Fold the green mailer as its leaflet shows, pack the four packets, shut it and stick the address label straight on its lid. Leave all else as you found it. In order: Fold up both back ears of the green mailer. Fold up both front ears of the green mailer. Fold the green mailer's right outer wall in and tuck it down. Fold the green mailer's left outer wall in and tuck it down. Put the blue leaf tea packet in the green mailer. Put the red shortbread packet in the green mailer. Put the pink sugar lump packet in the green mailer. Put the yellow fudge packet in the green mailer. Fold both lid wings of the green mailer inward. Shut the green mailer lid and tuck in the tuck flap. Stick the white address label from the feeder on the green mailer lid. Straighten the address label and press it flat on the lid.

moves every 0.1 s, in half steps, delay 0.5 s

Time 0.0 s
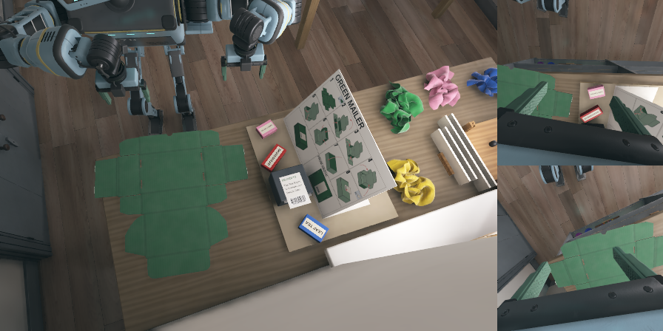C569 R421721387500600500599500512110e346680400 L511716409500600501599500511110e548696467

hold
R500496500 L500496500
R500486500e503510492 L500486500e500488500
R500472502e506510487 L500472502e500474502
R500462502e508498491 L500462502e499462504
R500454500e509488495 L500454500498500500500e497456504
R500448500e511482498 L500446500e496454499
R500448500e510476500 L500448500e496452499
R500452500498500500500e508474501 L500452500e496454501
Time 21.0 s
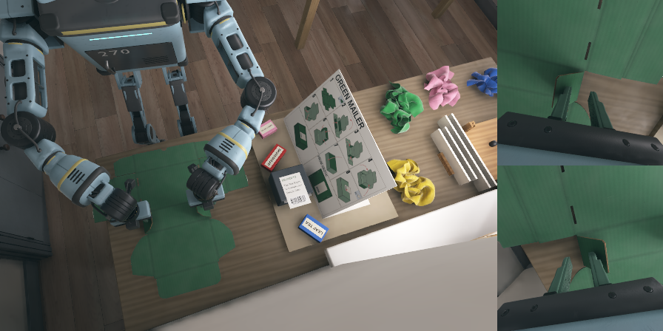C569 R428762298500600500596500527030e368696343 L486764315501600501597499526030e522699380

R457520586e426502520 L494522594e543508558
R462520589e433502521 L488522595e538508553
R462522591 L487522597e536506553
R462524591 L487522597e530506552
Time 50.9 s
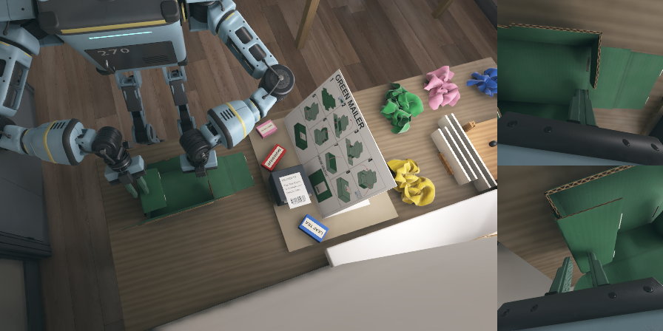C569 R431752319529585456593485532028e338702347 L478759338502600494599499514000e536698391

L500492500502536498500e502484498
L500490500500536498500
L500488498500536500500
L500490500502536500500
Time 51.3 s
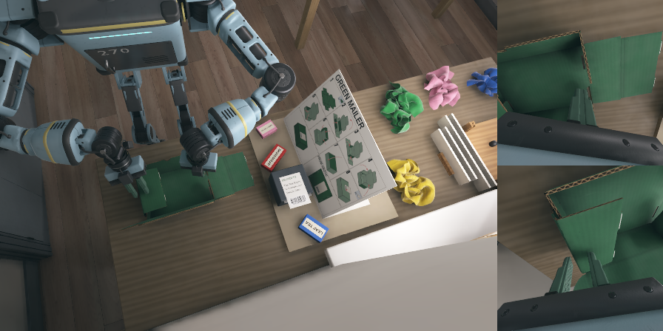C569 R431752319529585456593485532028e338702347 L478757338501600495599498486000e536696390

L502490500502536498500
L504492499502536498500
L506494499502534498540
L511498498502534498540
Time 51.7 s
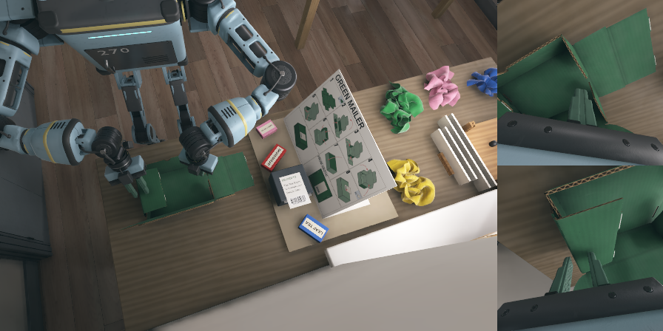C569 R431752319529585456593485532028e338701347 L478754338501600496591498460000e536693390

L511502498502536500540
L511506498500536500533
L510508500500536498500
L510508500502536498500e502492500
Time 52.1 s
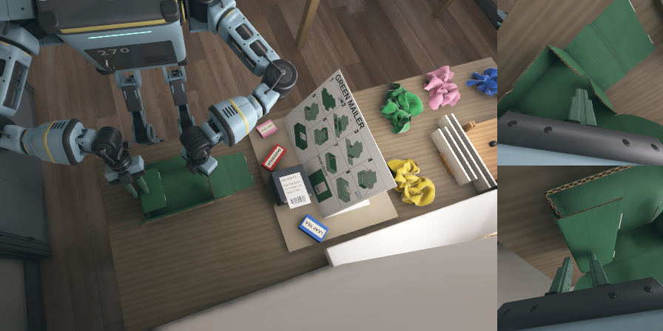C569 R431752319529585456593485532028e338701347 L479752338500600497577498436000e537692390

L508508499502534498500
L506506499502530498500
L506506499500524500500
L504502499500512500500
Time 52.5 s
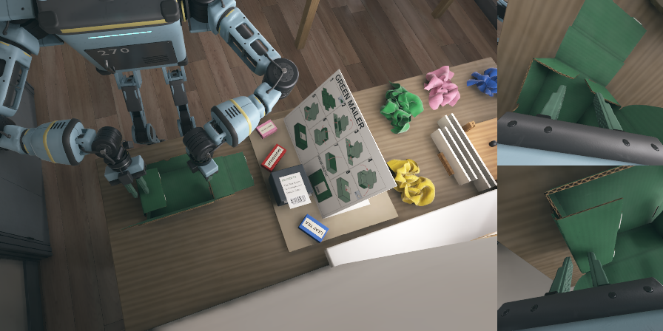C569 R431752319529585456593485532028e338701347 L481753338500600498556499418054e538691390

hold
hold
L498502498500500500500
L500504498
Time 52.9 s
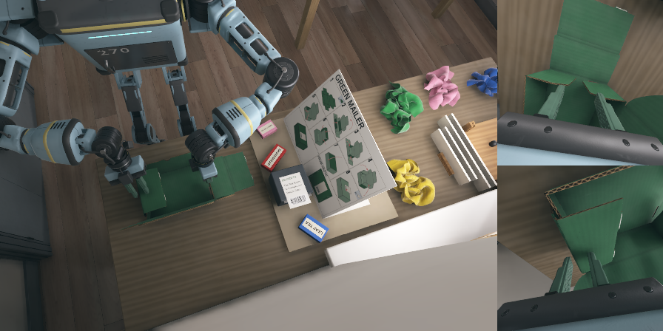C569 R431752319529585456593485532028e338701347 L483754338501600500535500406054e538690391

L502512502
L502522502
L502522502
L502520500500500500489
L502524500
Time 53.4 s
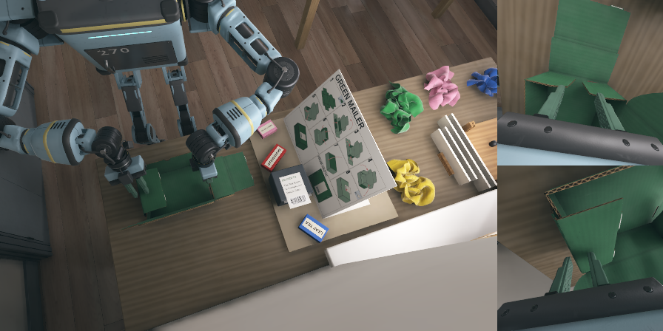C569 R431752319529585456593485532028e338701347 L483754338501600500532500405054e538690391

L502528500500500498479
L502528500498500498500
L502524500496500499491
L502526500
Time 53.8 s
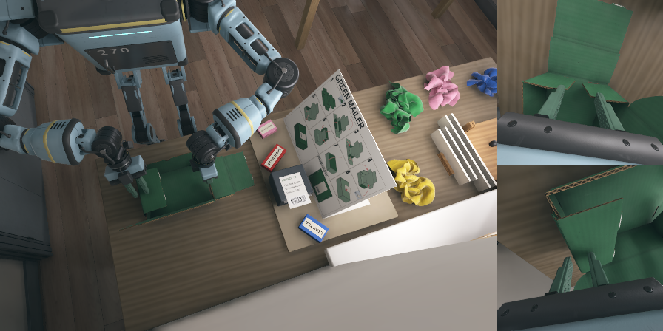C569 R431752319529585455593485532028e338701347 L483756338500600499531499405053e538691391

R500504500502500500500
hold
hold
R500506500
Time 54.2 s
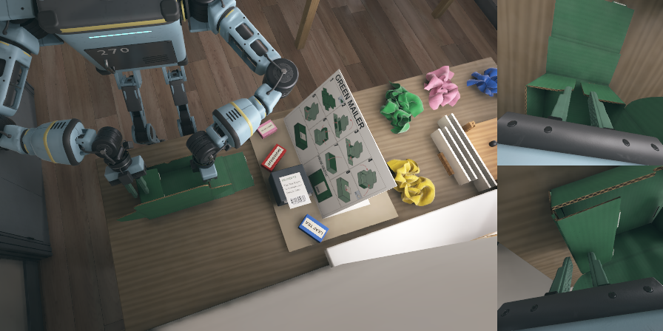C569 R431753319528585455594486532028e338701347 L483758338501600498531498405030e538692391

R498510498502500502500
R498516498503502505500
R498518498
R498518498501500504500
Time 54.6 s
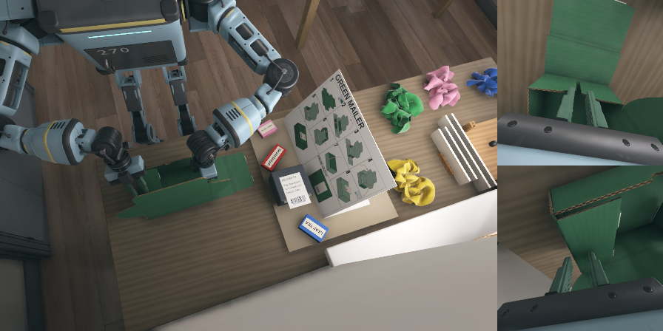C569 R431753319529585456594485532028e338701347 L483759338501600496531496405020e538693392

R498520498
R500520498499500504500
R500520498
R498518498501500504500
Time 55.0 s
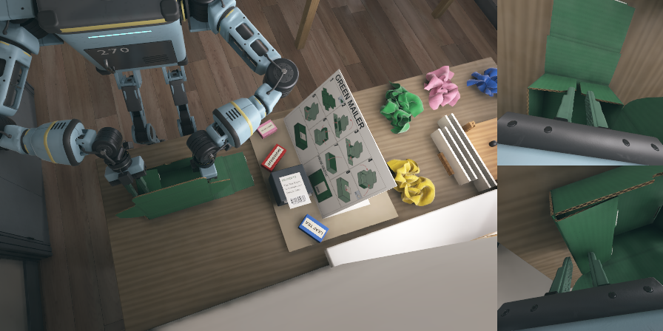C569 R431753319528585456594486532028e339702347 L483759338501600496531496405020e538693392

R496518497501500506500
R498520498499500506500
R500520500499500506500
R500518500499500506500
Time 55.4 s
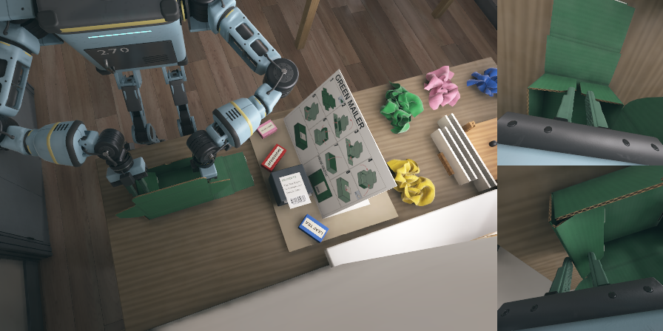C569 R431756319526586456594488532028e340703347 L483759338501600496531496405020e538693392

R498514498
hold
R498506498502502502500
hold
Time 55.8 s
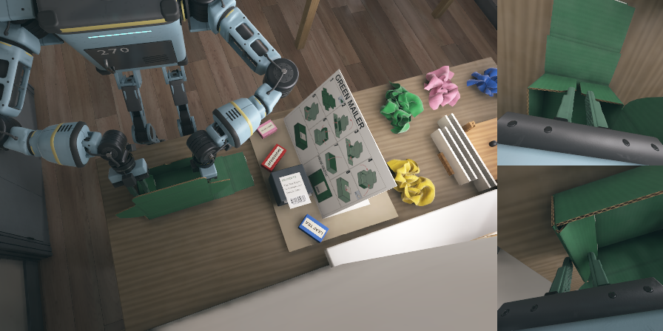C569 R431758318524586455594490532028e341704347 L483759338501600496531496405020e538693392

hold
R500518500499500506507
R504532503498500510511
R506538503498500510500e523510498
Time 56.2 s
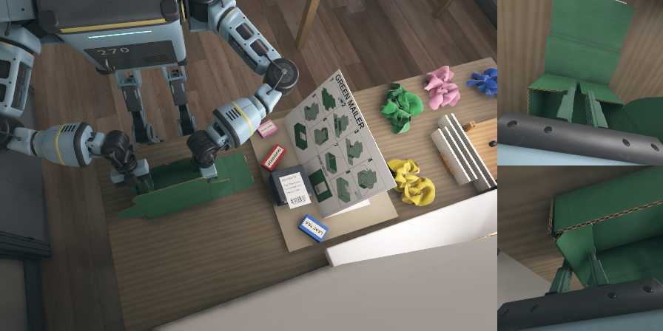C569 R431760319522586455594493532028e342705347 L483759338501600496531496405020e538693392

R504538501498500510497e522508500
R499530496496500511500e518508501
R491524494496500513494e514504500
R483518493496500513500
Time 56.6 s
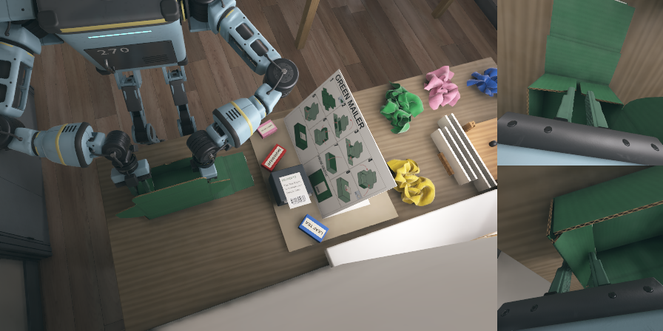C569 R431761319521587454595494532035e343705347 L483759338501600496531496405020e538693392

R481514493498500514500
R481514495
hold
hold
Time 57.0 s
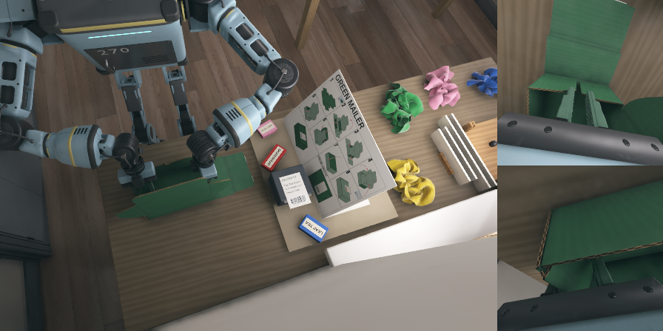C569 R432768319514587452595502532036e348707347 L483759338501600496531496405020e538693392

R489512496500500502500
hold
hold
R489512496
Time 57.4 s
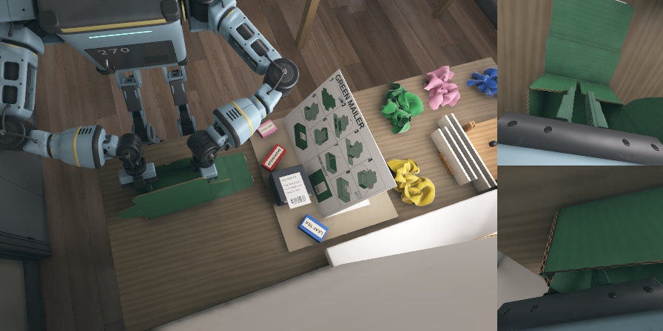C569 R430769319508586450594510532031e350706347 L483759338501600496531496405020e538693392

R489512496500500502482
R489514496 L502516500
R487516496 L500512500
R490522496 L500510500
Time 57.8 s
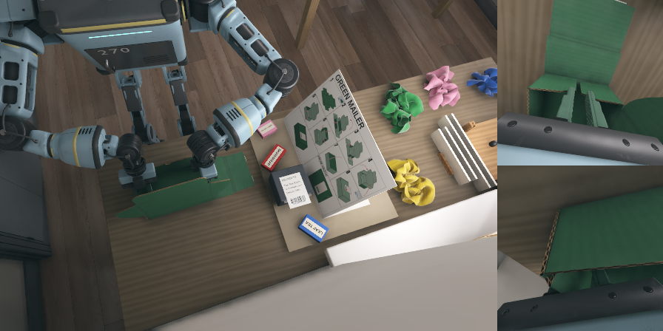C569 R430769319507586450594510532031e350707347 L483759338501600496531496405020e538693392

R490530496
R489538496497500508500 L500510500
R485546495494502511505
R485550495494502511503
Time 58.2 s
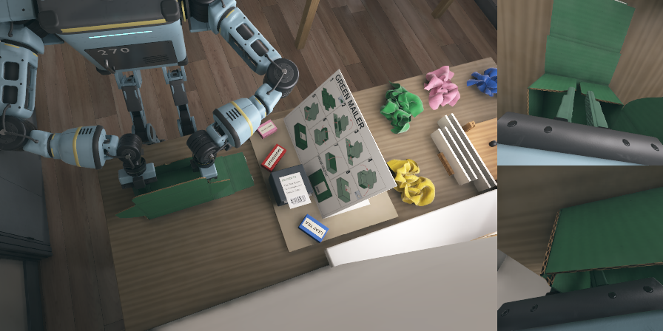C569 R429769318506587451594511531021e350706347 L483759338501600496531496405020e538693392

R489548496
R487548494
R485550493
hold
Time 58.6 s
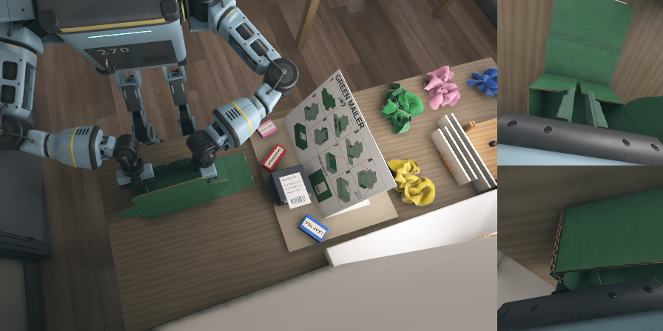C569 R429769318509587451594509533015e348707347 L483759338501600496531496405020e538693391

hold
R489522494496504501500
R491498494496504499494e492494499
R493494495
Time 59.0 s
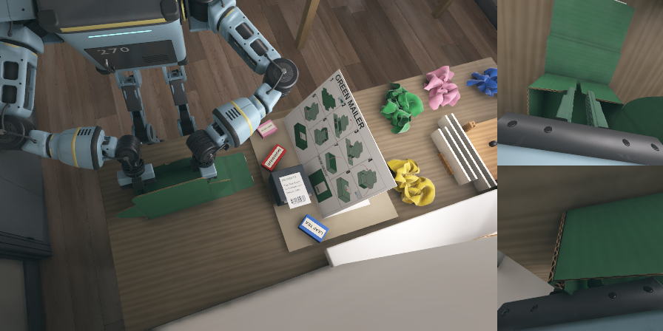C569 R429771318507587451594511533018e349707347 L483759338501600496531496405021e538693391

hold
R499504494
R499510494492500501500
R497516493
R495524493
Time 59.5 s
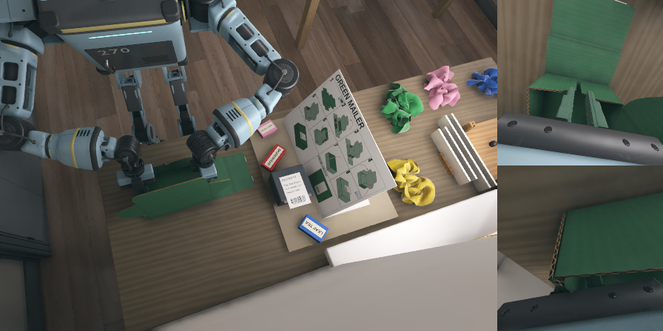C569 R428770319507588453594510532016e349707347 L483759338501600496531496405020e538693391

R493532493491500507500
R489540492490500508504
R489544492490502508500
R487548492
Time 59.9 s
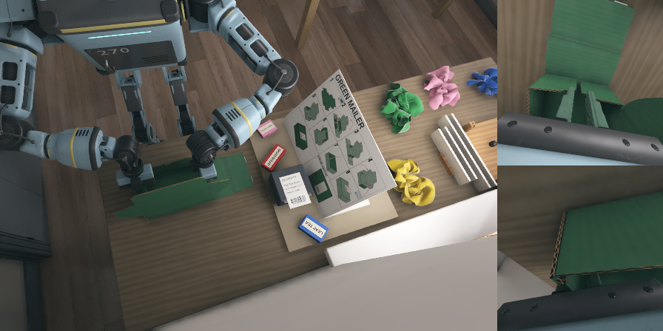C569 R428770319508588453594509532014e348706347 L483759338501600496531496405021e538693391

R489544492
hold
hold
R497528495496502487500 L502488500
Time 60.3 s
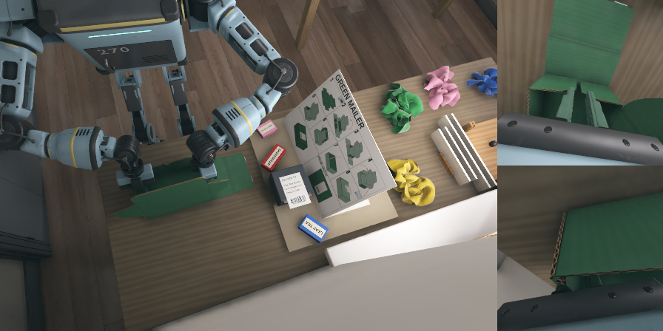C569 R428770319507588452594510533015e349707347 L483759338501600496531496405021e538693391

R503512496500504474489 L508466503502498500479
R503510496497504479500 L521464508500484500500
L534478516500470500500e526482525
R497510493 L539492519500466502500
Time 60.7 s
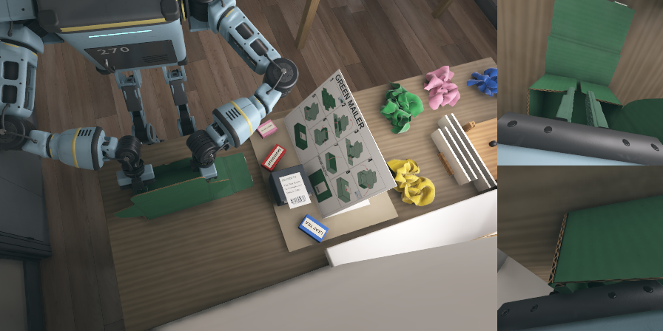C569 R428771318505588452594513532019e349707347 L483759338501600496531496405021e538693391

R497506495e498498500 L542496515500464502500
R486506500 L540500515502464502500
R473506505494504501500 L540502515502464502500
R466508510496506501500 L540504515500464502500
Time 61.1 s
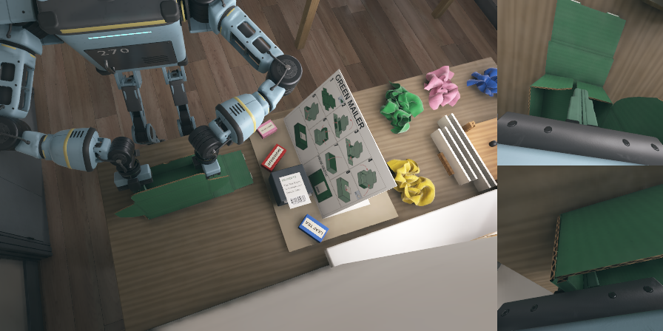C569 R428771319515589456595499531010e344708348 L486753340502600497539496408000e541691393

R468508511496506499500 L538508513500464500500
R479514506 L539512511502464500500
R490518500 L537514510502464502500
R494520501 L535516510500464502500
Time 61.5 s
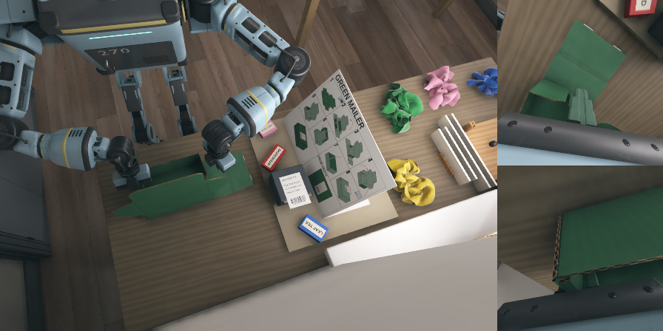C569 R427770319515588455595500531009e343707348 L495752344501600497563497422000e547689400

L533520508500464502500
L532522505502464502500e509500518
L530524505502464500500
L528524505502464500500
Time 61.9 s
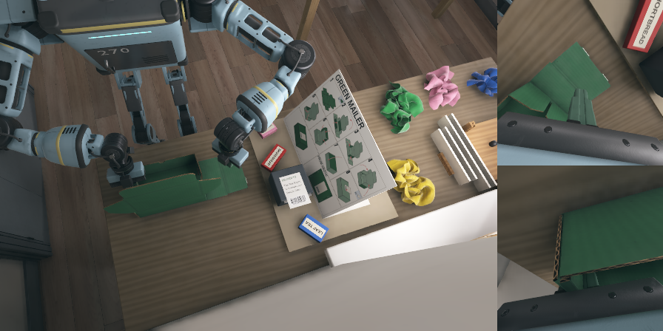C569 R422770321514588454596499528009e339708349 L504753346501600497582497443000e551690406

L526528504502464502500
R494518501494500501500 L524530502500464500500
L520532501502464500500
L514534498502466500500
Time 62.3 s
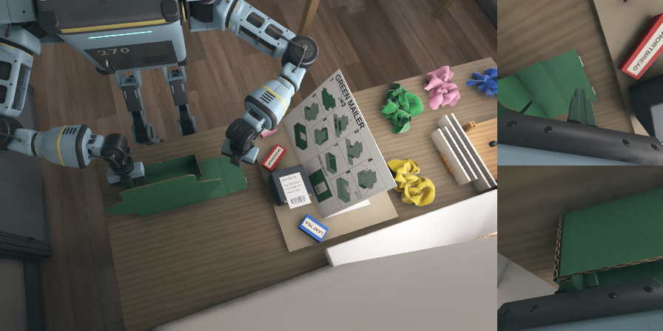C569 R422771321514588455596499528009e339708349 L511758348501600498594499467000e554691412

L513538498502466500500
L509540497502464500500
L505538497502466500500
L500530498500480500500
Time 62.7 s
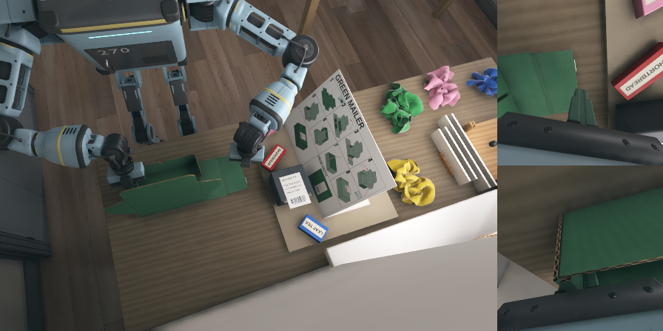C569 R422771321513588454596500527009e339708349 L517764350501600499600499494000e555692415

L498522500500494500500
hold
hold
L492504490
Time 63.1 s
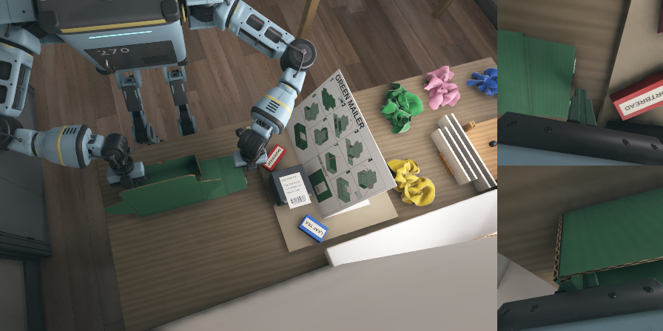C569 R422771321513588454596500527009e339708349 L519772349500600500598499521000e554696415

L486506485500502500500e493498483
L482504485
L484502487
L489494492
